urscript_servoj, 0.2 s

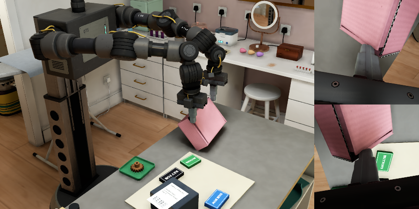R joints 98 -2 -120 36 -73 30 -137, 691 -125 147, 5 6 -100, 100 -2 4, 0. L joints 98 -10 -131 28 -69 42 -136, 696 90 147, 4 -6 -100, -100 2 -4, 0. Torso joints 776. Base. Camera 1177 -1274 881, -44 77 -47, 88 48 -2
servoj([1.7136, -0.0422, -2.0997, 0.6341, -1.2749, 0.5265, -2.3918]) # right
rq_move(255) # right
servoj([1.7029, -0.1784, -2.2869, 0.4893, -1.2073, 0.7247, -2.3765]) # left
rq_move(255) # left
set_torso([0.776])
set_base([0.000, 0.000, 0.0000])

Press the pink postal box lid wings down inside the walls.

servoj([1.7197, 0.0362, -1.9902, 0.8023, -1.2636, 0.3778, -2.3123]) # right
servoj([1.7078, -0.0764, -2.0506, 0.6620, -1.2544, 0.4620, -2.3546]) # left
set_base([0.000, 0.000, -0.0001])
